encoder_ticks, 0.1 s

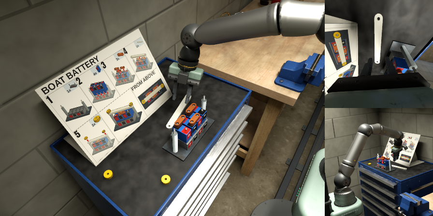R joints -2 31 7 82 15 66 74, 608 137 1047, 0 29 -96, -95 -31 -10, 37. Torso joints 504. Camera 269 608 1603, 47 -51 -72, -78 -63 -7
2020,2396,2128,2981,2213,2795,2888,37,504

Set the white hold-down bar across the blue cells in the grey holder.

2016,2446,2109,2955,2223,2804,2947,37,504
